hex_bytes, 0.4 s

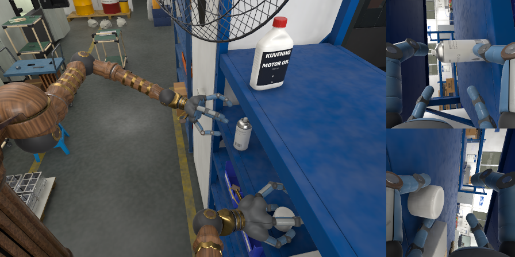R 294 681 380, 93 26 27, 37 -68 -63, 107, tips 0 -63 179, 63 0 179, 0 63 179, -63 0 179. L 124 629 794, 89 11 -44, -38 71 -60, 116, tips 0 68 178, 68 0 179, 0 -67 179, -68 0 179. Camera 746, -1 65 76, 100 1 0

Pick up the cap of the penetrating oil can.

8027FD80B80080080087A8008588017A58008018007A580185B80080176C91BAC98818C280067E800800800800800800800800800800800800
